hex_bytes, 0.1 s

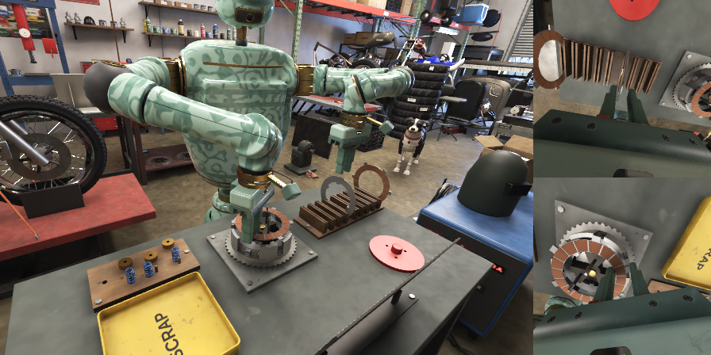R -10 353 462, -1 100 0, -41 0 -91, 27. L 229 279 670, 0 100 0, -81 0 -59, 20. Base. Camera 1304, 3 43 90, 100 -6 0

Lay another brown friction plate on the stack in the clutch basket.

800800819814813800FFF7FC7FF87F7E47F781AD28800800800
